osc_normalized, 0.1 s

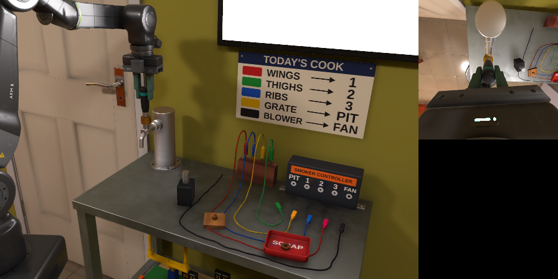R 493 -283 279, 0 0 -100, -26 -96 0, 28. Camera -612 -515 596, 92 3 -38, 4 -100 1

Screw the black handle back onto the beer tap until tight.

[0.000, 0.000, 0.000, 0.001, -0.001, -0.331, 1.00]
